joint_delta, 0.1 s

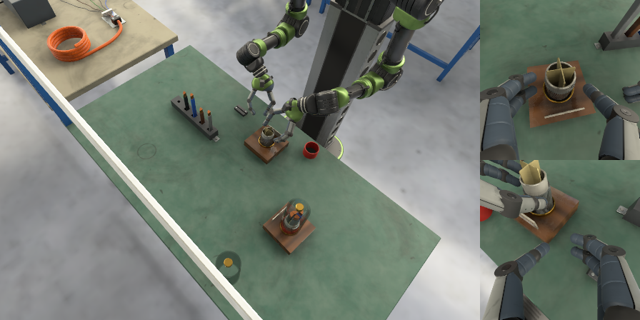R joints -6 -17 120 56 -92 45, 425 -37 68, 55 46 -70, 66 -75 3, 31, tips 0 -25 145, 12 24 147, -12 24 146. L joints -8 -20 124 48 -69 62, 472 75 87, 72 -19 -66, -25 -97 -1, 71, tips 0 45 145, 12 -44 146, -12 -43 146. Torso joints 661. Base. Camera 1062 469 1039, -37 -35 -86, -72 69 3

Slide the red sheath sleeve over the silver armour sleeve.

R582477504526561432499i500500500m500500500 L507448600466482570505t500503500i500497500m500497500 B500500500
